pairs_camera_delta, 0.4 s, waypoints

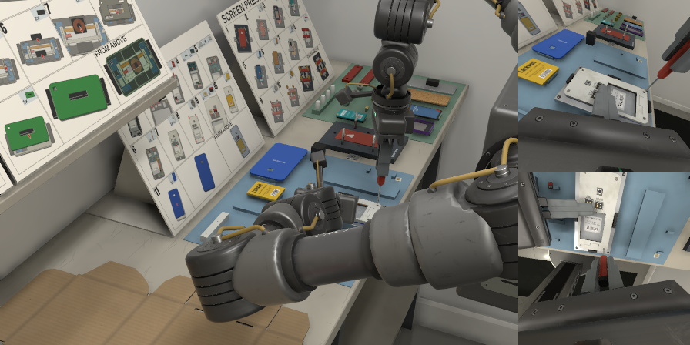R 231 -11 1514, -4 87 48, 2 -48 88, 14. L 137 54 1536, 19 -5 98, 97 15 -18, 0. Base. Camera 823, 4 -87 -49

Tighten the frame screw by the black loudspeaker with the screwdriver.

R: position x=-1 y=-6 z=-2 grip=-14 | L: position x=-1 y=+6 z=+2 rotation rx=-0.9 ry=-0.1 rz=+0.2 grip=+1 | base forward=+0 left=+0 turn_left=+0.0
